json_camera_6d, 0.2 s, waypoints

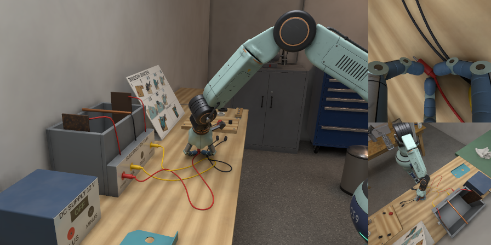R 58 113 1137, 0 61 79, -4 79 -61, 18, tips 0 -18 132, 15 7 131, -15 9 132. Camera 470, 1 -95 -31
{"arm": {"position": [0.058, 0.113, 1.137], "rotation": [0.999, 0.028, -0.023, -0.036, 0.791, -0.611], "gripper": 0.018, "thumb": [0.000, -0.018, 0.132], "index": [0.015, 0.007, 0.131], "middle": [-0.015, 0.009, 0.132]}}

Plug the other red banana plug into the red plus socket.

{"arm": {"position": [0.058, 0.117, 1.140], "rotation": [1.000, 0.028, -0.008, -0.027, 0.794, -0.608], "gripper": 0.013, "thumb": [0.000, -0.013, 0.132], "index": [0.012, 0.007, 0.132], "middle": [-0.011, 0.006, 0.132]}}
